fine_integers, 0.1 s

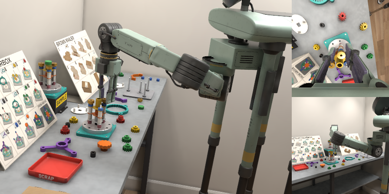R 652 -45 131, 0 1 -100, -67 74 1, 30. Base. Camera 951 1309 600, -30 -90 -31, -95 29 10
65155,-4485,13102,11274,-29316,-166,2963,0,0,0

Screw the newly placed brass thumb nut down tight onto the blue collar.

66557,-2975,13102,11277,-29343,-79,2838,12,-3,-2
